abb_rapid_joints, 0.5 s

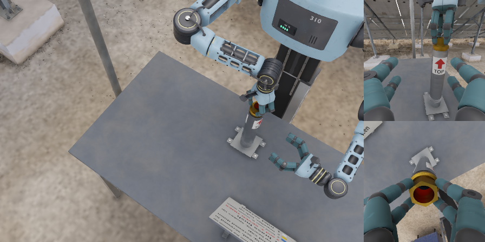R joints 85 19 -99 119 80 -83 -139, 312 2 337, 0 0 -100, -52 -86 0, 34, tips 19 -25 131, 19 25 131, -19 22 130, -19 -24 130. L joints 7 26 -7 74 115 -98 -11, 394 153 304, -13 -99 0, -99 13 0, 85, tips 18 50 131, 19 -51 131, -19 -51 131, -19 50 131. Torso joints 942. Base. Camera 975 172 1477, -35 -29 -89, -59 81 -3
T_ROB_R: MoveAbsJ [84.7,19.4,-99.2,118.6,80.3,-82.7,-138.6], vmax, fine, tool0;
T_ROB_R: g_MoveTo 34.4;
T_ROB_R: Set_thumb [19.1,-25.3,130.6];
T_ROB_R: Set_index [18.6,25.3,130.9];
T_ROB_R: Set_middle [-18.6,22.4,130.2];
T_ROB_R: Set_ring [-18.6,-23.7,130.5];
T_ROB_L: MoveAbsJ [6.7,25.9,-7.1,73.7,115.3,-98.3,-11.3], vmax, fine, tool0;
T_ROB_L: g_MoveTo 84.8;
T_ROB_L: Set_thumb [18.4,50.4,131.0];
T_ROB_L: Set_index [18.6,-50.6,131.0];
T_ROB_L: Set_middle [-18.6,-50.6,131.1];
T_ROB_L: Set_ring [-18.6,50.1,131.1];
Set_torso [942.1];
Set_base [0.0,0.0,0.0];

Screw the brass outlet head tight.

T_ROB_R: MoveAbsJ [80.4,20.1,-95.6,119.0,77.6,-86.4,-70.7], vmax, fine, tool0;
T_ROB_R: g_MoveTo 17.5;
T_ROB_R: Set_thumb [18.1,-17.4,128.1];
T_ROB_R: Set_index [18.6,12.4,126.5];
T_ROB_R: Set_middle [-18.6,13.6,127.4];
T_ROB_R: Set_ring [-18.6,-13.1,127.4];
T_ROB_L: MoveAbsJ [6.5,25.9,-7.1,74.2,115.3,-98.1,-11.0], vmax, fine, tool0;
T_ROB_L: Set_thumb [18.4,50.3,131.0];
T_ROB_L: Set_index [18.6,-50.8,130.6];
T_ROB_L: Set_middle [-18.6,-51.2,131.6];
T_ROB_L: Set_ring [-18.6,50.5,131.1];
Set_base [-0.1,0.1,0.0];
